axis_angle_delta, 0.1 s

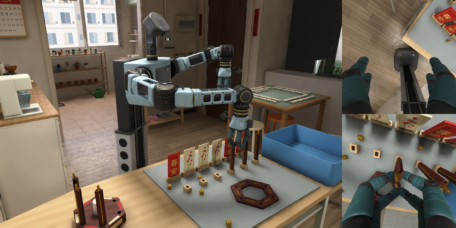R 572 -261 154, 0 0 -100, 36 93 0, 8, tips 19 -13 130, 19 11 130, -19 6 128, -19 -6 128. L 430 130 291, 0 0 -100, 0 -100 0, 112, tips 19 66 131, 19 -66 131, -19 -66 131, -19 66 131. Base. Camera 677 -1262 620, -36 88 -32, 93 37 -1

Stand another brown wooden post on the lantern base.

right position: -0.1 -0.1 1.9; rotation: 0.04 0.10 0.99 0.3; gripper: 0.0; thumb: 0.0 1.0 -0.4; index: 0.0 -1.4 -0.6; middle: 0.0 -0.8 -0.4; ring: 0.0 0.8 -0.4
base: 0.0 0.0 0.0
